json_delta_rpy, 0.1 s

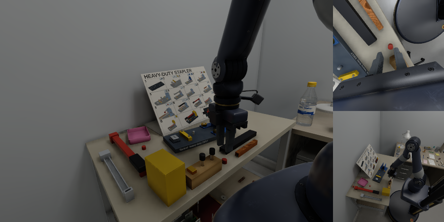R 357 -24 61, 1 0 -100, -100 3 -1, 28. Camera 24 268 318, 90 -31 -31, -35 -93 -8

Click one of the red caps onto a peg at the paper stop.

{"arm": {"position": {"x": -0.5, "y": 0.5, "z": -3.4}}}
